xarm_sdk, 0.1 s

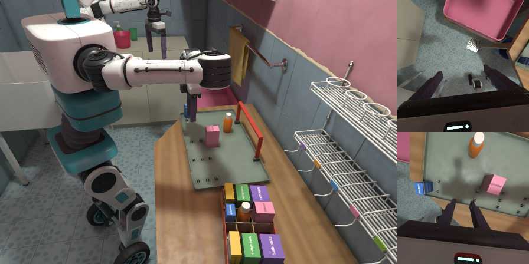R 383 -216 111, 0 0 -100, -42 -91 0, 44. L 521 257 226, 0 0 -100, 0 -100 0, 128. Base. Camera -160 -888 687, 52 60 -61, 76 -65 2
right.set_servo_cartesian([383.3, -216.0, 110.6, 179.8, 0.1, -25.0])
right.set_gripper_position(289)
left.set_servo_cartesian([520.8, 257.3, 225.5, -180.0, 0.0, 0.1])
left.set_gripper_position(850)
base.move(0.0, 0.0, 0.0)

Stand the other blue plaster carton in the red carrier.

right.set_servo_cartesian([413.7, -169.9, 109.5, 180.0, -0.3, -23.2])
left.set_servo_cartesian([520.8, 257.0, 225.8, -180.0, 0.0, 0.1])
